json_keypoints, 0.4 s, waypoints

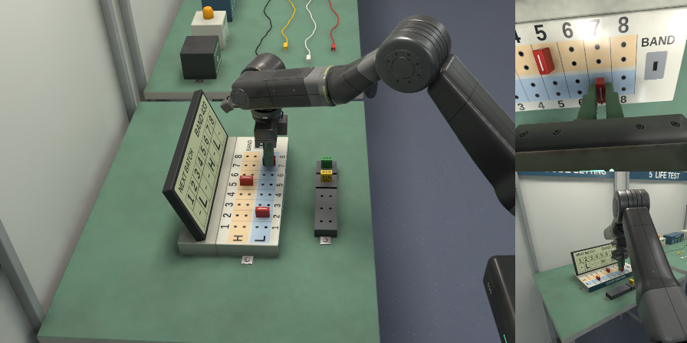R 623 -365 59, 1 0 -100, -5 -100 0, 11. Base. Camera 544 747 947, 7 -77 -64, -100 -4 -7
{"arm": {"points": [621.9, -364.7, 178.8, 623.3, -349.4, 58.8, 621.8, -380.0, 58.8]}, "base": [0.0, 0.0, 0.000]}

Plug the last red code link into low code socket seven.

{"arm": {"points": [620.6, -363.9, 159.4, 621.1, -353.9, 39.3, 620.1, -373.9, 39.4]}}
